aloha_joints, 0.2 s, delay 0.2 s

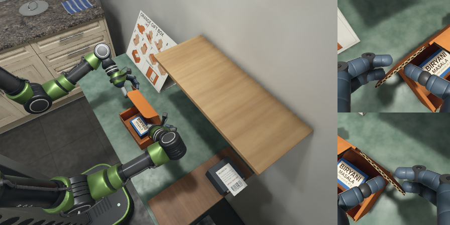R joints 8 7 98 57 -108 44, 562 -131 154, 48 43 -77, 66 -75 -1, 17, tips 0 -20 129, 12 10 131, -12 18 131. L joints 7 5 100 56 -105 45, 558 121 153, 50 -41 -76, -63 -78 0, 20, tips 0 22 129, 12 -10 131, -12 -19 131. Torso joints 789. Base. Camera 349 -474 925, 30 44 -85, 83 -55 1
[0.114, 0.087, 1.749, 0.986, -1.833, 0.792, 0.16, 0.000, 0.022, 0.129, 0.012, -0.010, 0.131, -0.012, -0.019, 0.131, 0.139, 0.123, 1.708, 0.995, -1.889, 0.761, 0.13, 0.000, -0.020, 0.129, 0.012, 0.010, 0.131, -0.012, 0.018, 0.131, 0.789, 0.000, 0.000, 0.000]

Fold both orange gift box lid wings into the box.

[0.084, 0.006, 1.842, 0.950, -1.699, 0.920, 0.09, 0.000, 0.016, 0.127, 0.012, -0.005, 0.129, -0.012, -0.014, 0.129, 0.112, 0.035, 1.816, 0.960, -1.751, 0.887, 0.08, 0.000, -0.014, 0.127, 0.012, 0.005, 0.129, -0.012, 0.014, 0.129, 0.789, 0.000, 0.000, 0.000]
